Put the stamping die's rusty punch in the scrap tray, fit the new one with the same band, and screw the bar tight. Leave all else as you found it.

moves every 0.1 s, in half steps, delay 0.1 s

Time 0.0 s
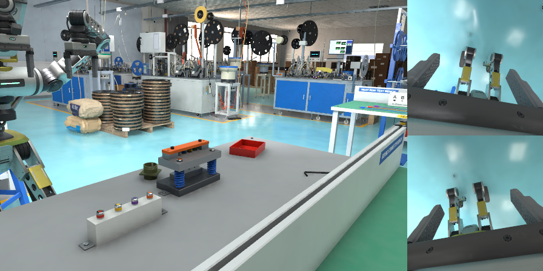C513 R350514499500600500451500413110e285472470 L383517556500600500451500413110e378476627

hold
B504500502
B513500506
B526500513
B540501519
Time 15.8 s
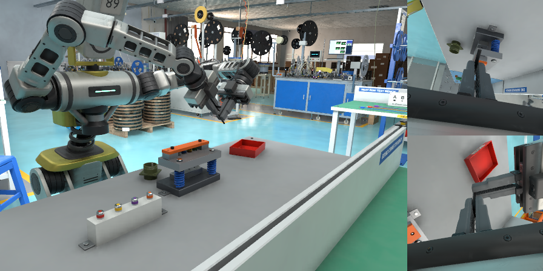C513 R512537493547571553548429552005e420478444 L515544497453571447575500434005e510510592

hold
hold
L500500500500500500525
hold
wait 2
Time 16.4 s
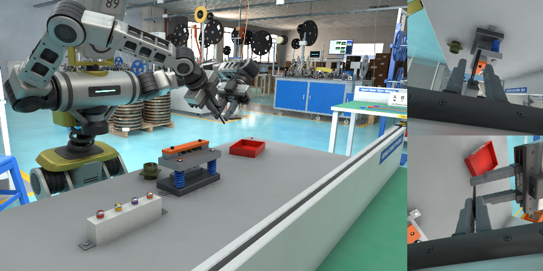C513 R512537493547571553548429552005e420478444 L515543497453571447575500434030e510509592

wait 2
R498496496 L506492506
R492490490 L510484515501500498500
R484480479501510510500 L514476527510500492500
R475472467505524524500 L514472539519500483520
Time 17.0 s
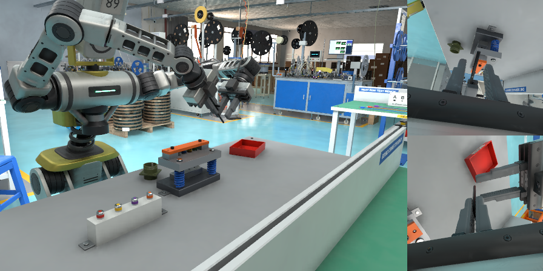C513 R511536491547571553548429552005e419478443 L516541499454572448575500434030e510509592

R468470451508544542500 L510474546530500473500
R461470440510562557500e473460533 L507478551538500467500
R457476435511576564500e477472519 L506480552542500464500
R453486430508586565500e483486501 L506480552542500464500
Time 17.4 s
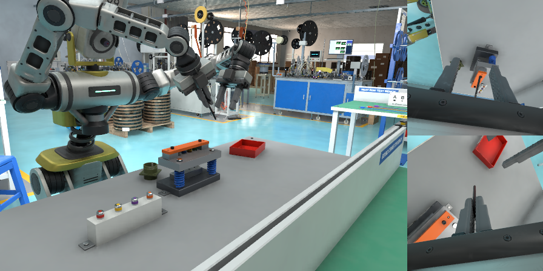C513 R504530480538582542583449523005e413470448 L519536509471590467575500434050e508505593

R449498426504592560500e486494492 L504480551542500464500
R447506425499594557500e489500487 L505480547538500467500
R447512425495598553500e491502483 L504484537529500475500
R449514426491600546500e495504485 L502490524519500483500
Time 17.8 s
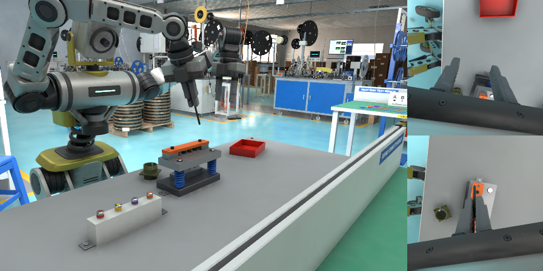C513 R493529465521595523591489460005e410468447 L520532520495600494575500434050e507498591

R449512428487598539500e495494504 L502496513510500492500
R452510432482592534500
R463506448483570525500
R475504467489546514500
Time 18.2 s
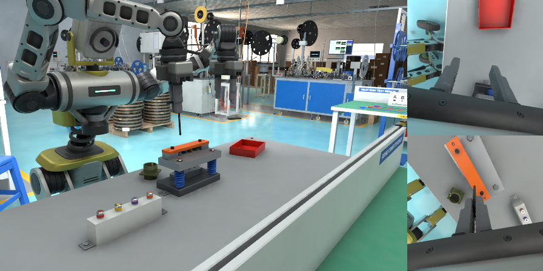C513 R482532450504600504546502411005e409466447 L520531522500600500575500434050e506495590

R487502483494524506500
hold
hold
hold
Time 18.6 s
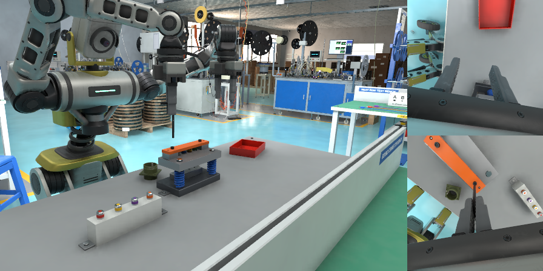C513 R480532447500600500531500405005e409465450 L520531522500600500575500434050e506496590

R500516500
R498532499
R498532499
R498518499
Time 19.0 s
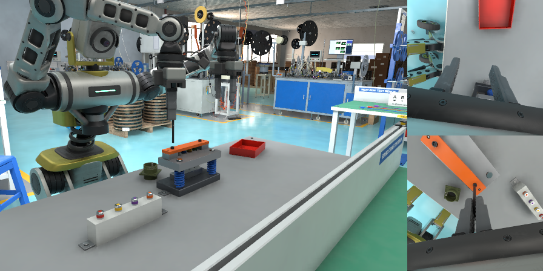C513 R480536447500600500532500405005e409466450 L520531522500600500575500434050e506496590

R498508499
hold
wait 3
R500502500
R500508500
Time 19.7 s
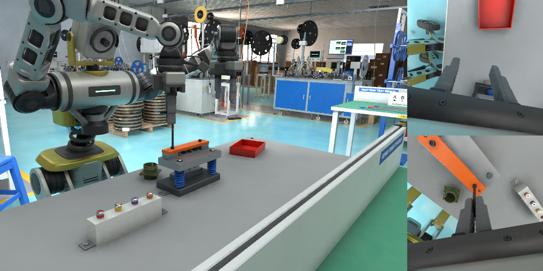C513 R480538446500600500532500405005e409466449 L520531522500600500575500434050e506496590

R500512500
R502510501
hold
hold
R500506500502450501500e500514472
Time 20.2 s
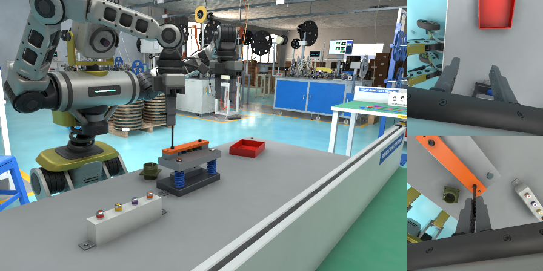C513 R480539447500600500532500405005e410466449 L520531522500600500575500434050e506496590

R501506498502402501500e496534435
R504506498502380501500e499544427
R504504498502378501500
R505504499501378498500
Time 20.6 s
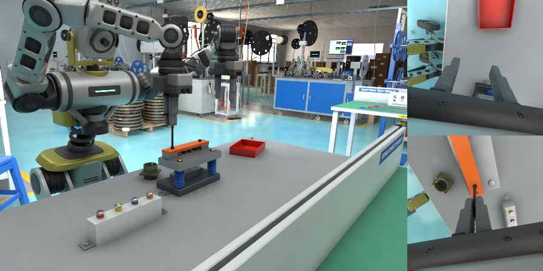C513 R480539446500600500577500437005e409471440 L520531522500600500575500434050e506496590

R505504499501378498500
R504504500500376500500
R504504500500376500500
R503504502502378501500
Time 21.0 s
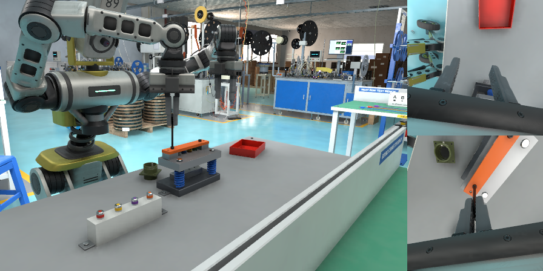C513 R481539446500600500598500520005e410478433 L520531522500600500575500434050e506496590

R505504503502378501500
R504504505500378500500e506524485
R502504504501378498500
R502504504503376499500
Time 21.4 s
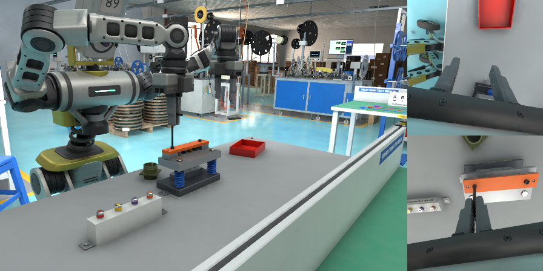C513 R482539446499600499547501588005e412483429 L520531522500600500575500434050e506496590

R500504504503376499500e503518488
R500504504501378498500
R500504504500378500500e500512493
R498502503500378500500
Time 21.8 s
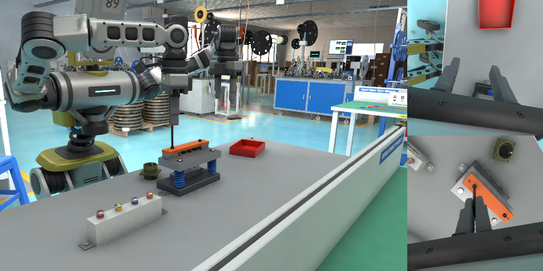C513 R481539447500600500461500592005e413487426 L520531522500600500575500434050e506496590

R498502503500376500500
R496502502503376499500
R497502501502378501500
R496502500500378500500e500518488
